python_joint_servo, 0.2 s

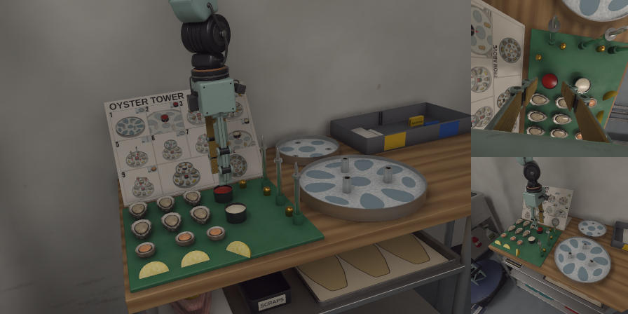R joints -36 45 112 0 23 36, 608 419 98, -1 0 -100, 0 -100 0, 68. Torso joints 222. Base. Camera 400 -472 505, 25 89 -38, 95 -31 -9
arm.servo_j([-0.627, 0.793, 1.956, 0.001, 0.400, 0.630])
arm.gripper.move(0.068)
torso.move(0.222)
base.move(0.000, 0.000, 0.000)

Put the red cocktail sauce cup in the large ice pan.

arm.servo_j([-0.628, 0.799, 1.962, -0.004, 0.381, 0.634])
